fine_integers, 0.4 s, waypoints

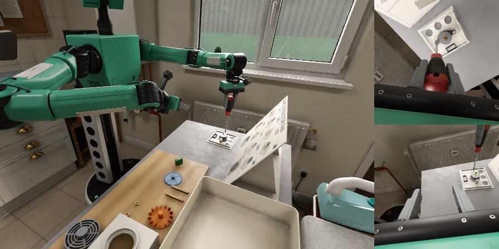R 539 -218 234, 11 88 -46, 99 -12 0, 56. L 736 -9 184, -1 0 -100, -82 -58 0, 33. Base. Camera 810 -886 525, -28 84 -47, 94 33 3
53882,-21842,23395,-16593,-14659,-10135,5637,73618,-869,18376,27878,-14439,-98,3281,0,0,0

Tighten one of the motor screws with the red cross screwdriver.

53937,-21897,23342,-16571,-14677,-10146,5637,73562,-921,18425,31434,-1091,-31,14,4,-11,-6
